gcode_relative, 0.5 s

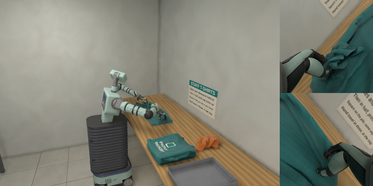R 584 -187 16, 3 0 -100, 100 0 3, 39, tips 13 13 105, 18 65 105, 3 65 105. L 536 256 54, 26 0 -97, -97 1 -26, 0, tips 15 -38 102, 19 -50 105, 4 -48 104. Base. Camera -223 -1945 960, 28 91 -31, 95 -30 -1

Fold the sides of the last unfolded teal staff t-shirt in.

T1 G91 G1 X-0.2 Y0.0 Z-0.5 A0.0 B0.0 C0.0 S10.9
T1 M100 (thumb) 0.7 20.7 -4.1
T1 M100 (index) -1.1 -14.2 -2.1
T1 M100 (middle) 0.0 -7.0 -1.1
